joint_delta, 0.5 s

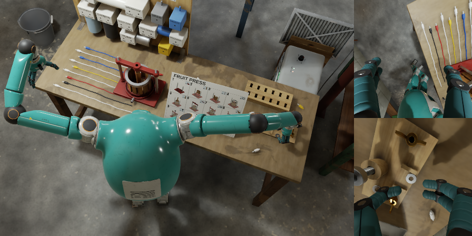R joints 68 130 -119 74 -31 55 -76, 77 -765 49, 5 2 -100, -99 -10 -6, 39, tips 0 -30 130, 12 26 131, -12 26 131. L joints 105 108 -62 98 -68 113 -30, 361 469 315, 1 0 -100, 64 -77 1, 126, tips 0 75 145, 12 -74 147, -12 -74 147. Torso joints 458. Base. Camera -621 -98 1771, 44 -5 -90, -7 -100 3

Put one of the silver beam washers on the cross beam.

R486441465482525466549498t500502500i500500500m500500500 B500500500
